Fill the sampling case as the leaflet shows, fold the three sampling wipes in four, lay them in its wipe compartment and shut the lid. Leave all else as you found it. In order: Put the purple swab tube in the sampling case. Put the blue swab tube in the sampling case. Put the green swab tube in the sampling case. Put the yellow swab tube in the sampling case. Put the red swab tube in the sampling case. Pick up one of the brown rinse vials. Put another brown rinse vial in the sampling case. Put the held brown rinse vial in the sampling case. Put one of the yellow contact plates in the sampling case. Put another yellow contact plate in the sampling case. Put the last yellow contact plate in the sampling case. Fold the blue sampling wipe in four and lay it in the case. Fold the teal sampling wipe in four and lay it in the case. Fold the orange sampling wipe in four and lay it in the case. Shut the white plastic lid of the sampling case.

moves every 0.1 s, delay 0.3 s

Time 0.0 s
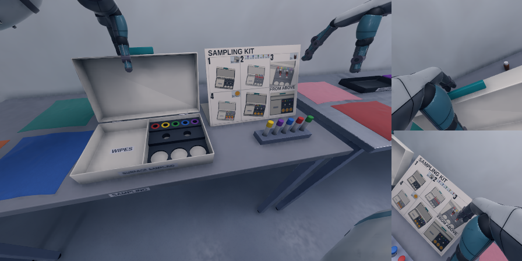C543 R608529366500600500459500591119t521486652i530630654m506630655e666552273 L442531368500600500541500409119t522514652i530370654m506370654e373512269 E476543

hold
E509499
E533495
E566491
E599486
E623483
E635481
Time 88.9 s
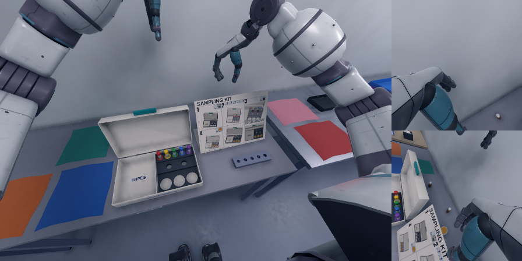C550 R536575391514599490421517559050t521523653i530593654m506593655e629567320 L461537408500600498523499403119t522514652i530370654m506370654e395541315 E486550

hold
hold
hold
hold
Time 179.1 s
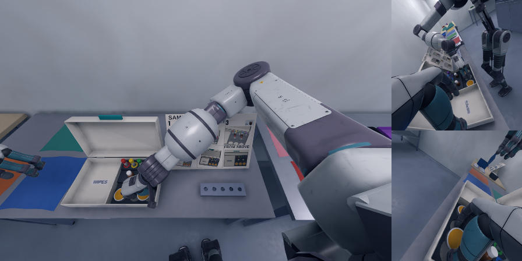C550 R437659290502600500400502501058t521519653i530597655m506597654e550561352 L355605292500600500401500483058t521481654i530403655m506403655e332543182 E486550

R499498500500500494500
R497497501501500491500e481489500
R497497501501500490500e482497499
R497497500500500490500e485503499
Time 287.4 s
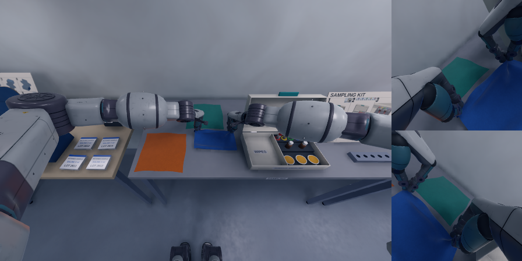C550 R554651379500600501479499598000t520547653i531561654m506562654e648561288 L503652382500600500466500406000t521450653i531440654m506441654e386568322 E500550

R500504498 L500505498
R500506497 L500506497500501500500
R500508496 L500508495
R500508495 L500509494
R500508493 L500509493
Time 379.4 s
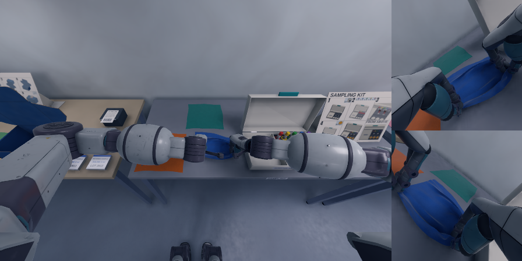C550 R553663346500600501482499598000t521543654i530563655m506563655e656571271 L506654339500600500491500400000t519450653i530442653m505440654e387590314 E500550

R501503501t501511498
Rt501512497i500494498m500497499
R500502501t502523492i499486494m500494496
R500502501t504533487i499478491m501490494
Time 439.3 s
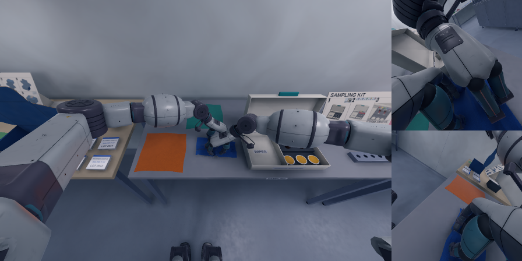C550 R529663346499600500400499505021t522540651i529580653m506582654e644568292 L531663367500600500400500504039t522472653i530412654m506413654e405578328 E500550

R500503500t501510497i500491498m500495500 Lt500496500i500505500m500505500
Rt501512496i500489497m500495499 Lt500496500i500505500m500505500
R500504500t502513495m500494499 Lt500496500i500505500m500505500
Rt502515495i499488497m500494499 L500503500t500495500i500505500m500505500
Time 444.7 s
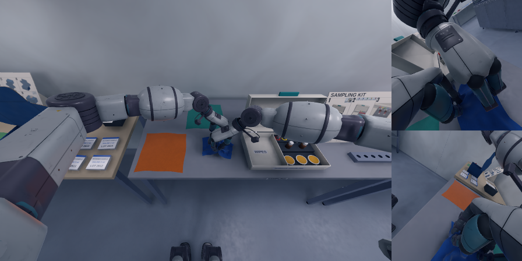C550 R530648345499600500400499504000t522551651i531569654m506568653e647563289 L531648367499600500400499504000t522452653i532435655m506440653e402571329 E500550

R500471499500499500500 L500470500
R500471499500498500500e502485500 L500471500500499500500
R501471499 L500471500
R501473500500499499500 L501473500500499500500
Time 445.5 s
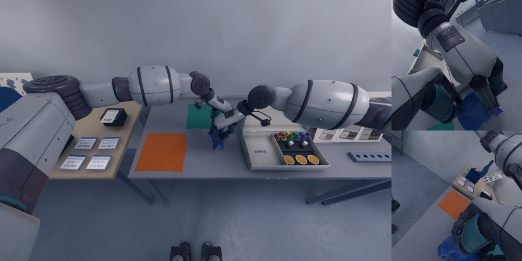C550 R530624345500600501400500501000t522551651i531569654m506568653e650553289 L531624367500600500400500501000t522452653i532435655m506440653e399559331 E500550

hold
L500499500
hold
hold
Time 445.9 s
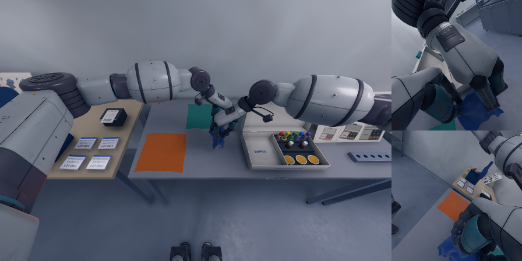C550 R530621345500600500400500500000t522551651i531569654m506568653e650552289 L531622367500600500400500501000t522452653i532435655m506440653e399558331 E500550

hold
hold
hold
hold
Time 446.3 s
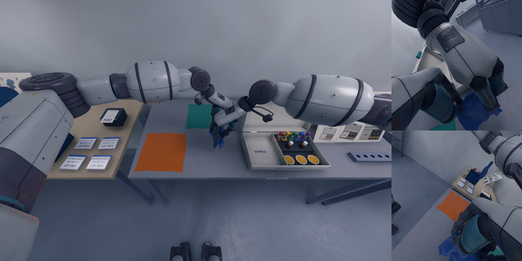C550 R530621345500600500400500500000t522551651i531569654m506568653e650552289 L531622367500600500400500501000t522452653i532435655m506440653e399558331 E500550

hold
hold
hold
hold
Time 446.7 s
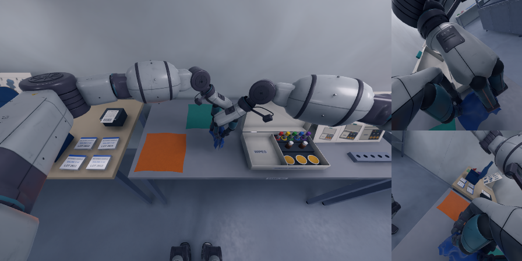C550 R530621345500600500400500500000t522551651i531569654m506568653e650552289 L531622367500600500400500501000t522452653i532435655m506440653e399558331 E500550

hold
hold
hold
hold
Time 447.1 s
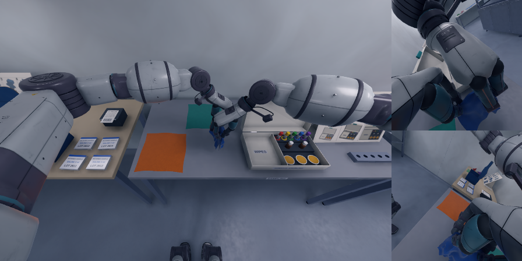C550 R530621345500600500400500500000t522551651i531569654m506568653e650552289 L531622367500600500400500501000t522452653i532435655m506440653e399558331 E500550

hold
hold
hold
hold
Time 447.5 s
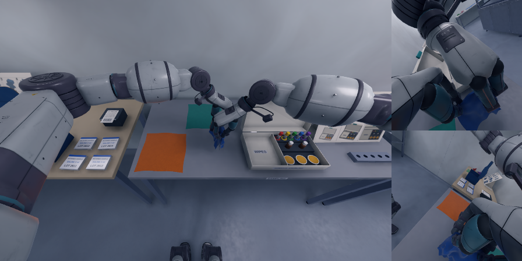C550 R530621345500600500400500500000t522551651i531569654m506568653e650552289 L531622367500600500400500501000t522452653i532435655m506440653e399558331 E500550

R502501499 L502501499
R504503498 L504503498
R507506497 L508506496
R511508495 L511508495500499500500e508500504
R514510493 L514510494
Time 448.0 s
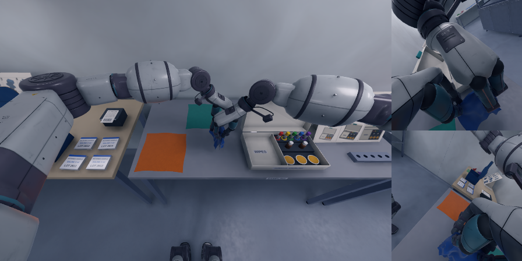C550 R531622344500600500400500500000t522551651i531569654m506568653e650552288 L531622366500600500400500501000t522452653i532435655m506440653e400558331 E500550

R516511492 L515511492
R517512492 L517511492
R517512492e509499485 L517512492
R517512492 L517513492
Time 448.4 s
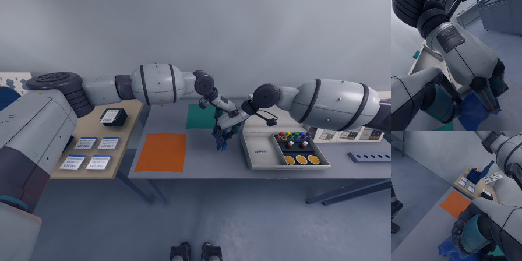C550 R535625342500600500400500500000t522551651i531569654m506568653e653553282 L536626364500600500400500500000t522452653i532435655m506440653e404559332 E500550

R517512493500499500500 L517512492
R517511493 L517511493
R519510494 L518510493500500500500e516503504
R520509495 L520509494e518502505
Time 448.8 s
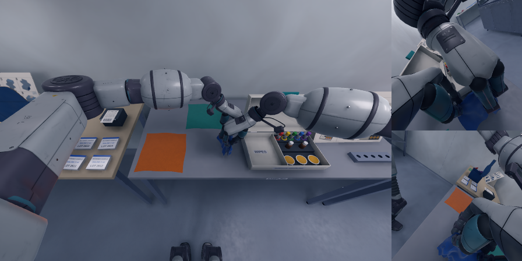C550 R543631338500600500400500500000t522551651i531569654m506568653e657554276 L544631360500600500400500500000t522452653i532435655m506440653e410562334 E500550

R520508496 L521507496e518503504
R520507497 L521507496e519504504
R521505498 L521505498
R522505498 L521505498
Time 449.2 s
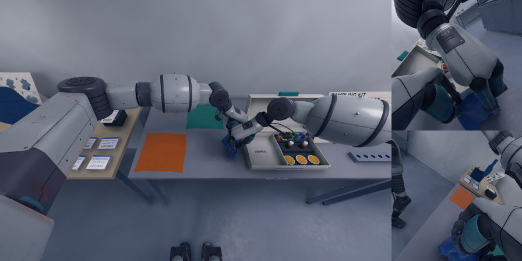C550 R551635336500600500400500500000t522551651i531569654m506568653e660554269 L552635357500600500400500500000t522452653i532435655m506440653e418564336 E500550

R522504499 L521504499
R522504499 L522504499
R522505499 L522505499
R521505499 L522505499e521501502
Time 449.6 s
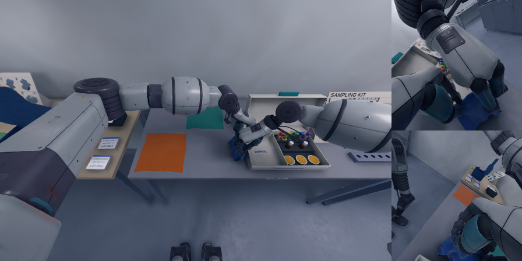C550 R561637335500600500400500500000t522551651i531569654m506568653e663553262 L561638356500600500400500500000t522452653i532435655m506440653e427565337 E500550

R521506500 L521505499
R521507500 L521506499
R520508499 L521508499
R520508500 L520508500
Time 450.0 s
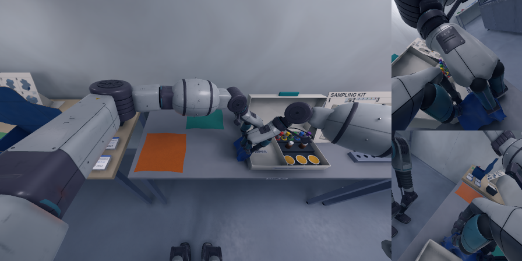C550 R570639334500600500400500500000t522551651i531569654m506568653e665552256 L571640356500600500400500500000t522452653i532435655m506440653e436567338 E500550

R520509500 L520509500
R520510500 L520511500e520505499
R520510500 L520510500e520504499
R519510500 L519510501e520505498
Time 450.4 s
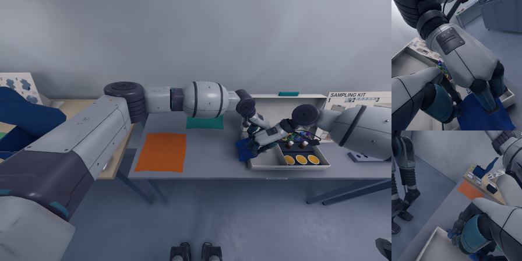C550 R579643334500600500400500500000t522551651i531569654m506568653e666552252 L580643356500600500400500500000t522452653i532435655m506440653e445570338 E500550

R520511500 L519511500
R519511500 L520510500
R519511501 L520510500e519515494
R520510501e501497497 L519511500e519522491
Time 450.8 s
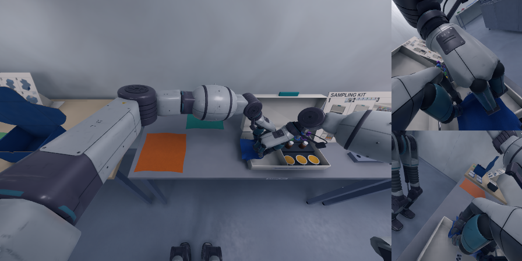C550 R588647334500600500400500500000t522551651i531569654m506568653e667552249 L588648355500600499400500500000t522452653i532435655m506440653e454572337 E500550

R519510500 L519510500
R517507501 L517508501
R514508499 L514507500
R510506499 L509506500
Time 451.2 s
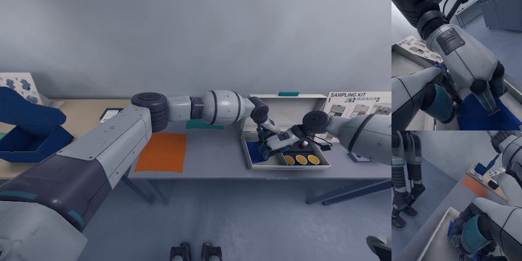C550 R596652334500600500400500500000t522551651i531569654m506568653e668552248 L597653355500600499400500500000t522452653i532435655m506440653e463579333 E500550

R506503500 L506502500
R503500501500500500500
R500500500
L500500500
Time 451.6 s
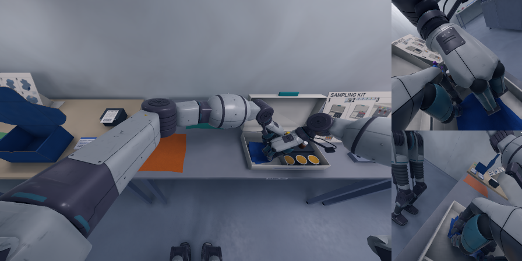C550 R602655334500600500400500500000t522551651i531569654m506568653e668552247 L602655356500600500400500500000t522452653i532435655m506440653e468581332 E500550

hold
hold
hold
hold
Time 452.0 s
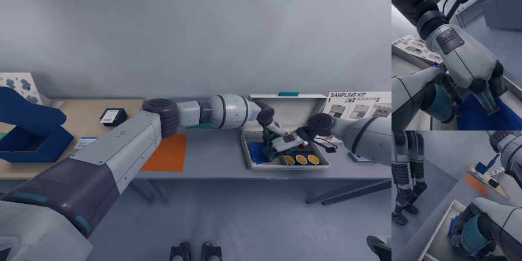C550 R602655334500600500400500500000t522551651i531569654m506568653e668552247 L603655356500600500400500500000t522452653i532435655m506440653e469581332 E500550

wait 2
R501500500t503520492i499485494m500494497 L501499500t502474489i497517492m500504497
R502500500t501507497i499495497m500501499 L502499500t501488495i498505497m500495500
R503500500t500491501i499506500m500509501 L502500500t500504499i499492499m500485501
Rt500486502i499510500m500511501 L502501500t500511501i501488500m500484502
R501500500t500484502i499510501m500511501 Lt500513501i500487500m500484502
Rt500490502i500506501m500505501 Li500492501m500493501
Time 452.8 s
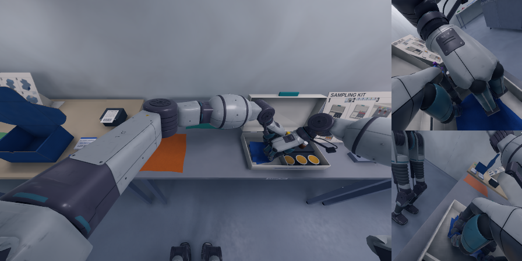C550 R603655334500600500400500500000t522551651i531570654m506569653e668552247 L603655356500600500400500500000t521451652i529433655m506437653e469581332 E500550

Rt500497500m500501500 Lt500503500i500498500
Lm500501500
Rt500501500i500499500
hold
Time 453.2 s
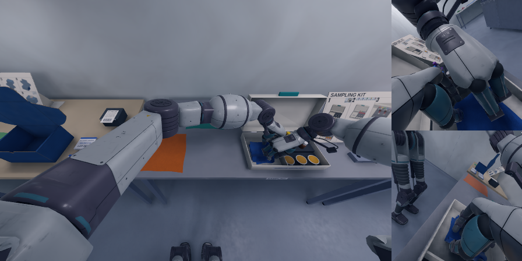C550 R603655334500600500400500500024t521536653i530580655m506580655e668552247 L604655356500600500400500500022t521463653i530421655m506421655e469581332 E500550

hold
R500498500 L500498500
R500495500 L500495501
R499491500 L500490501
R499487499 L499487501
R498483499500501501500 L497483501
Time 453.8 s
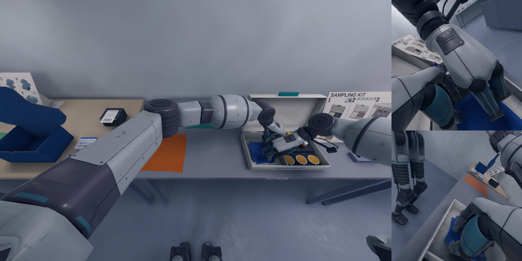C550 R603654334500600500400500500022t522537653i530579655m506579654e668552246 L604655355500600500400500500021t521463653i530421654m506422655e469581332 E500550

R496481499 L495481501
R492481498 L491481501
R489482498 L488482502e486488506
R488482498 L487482503e486488506
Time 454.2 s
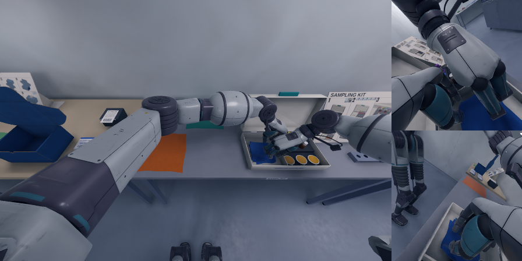C550 R602648334499600500400499500022t522537653i530579655m506579654e669550244 L603648356500600500400500500021t521463653i530421654m506422655e467577334 E500550

R488482498 L487483503e487490505
R490485498 L489486502e488492504
R492488499 L492488501
R495492499 L494492501
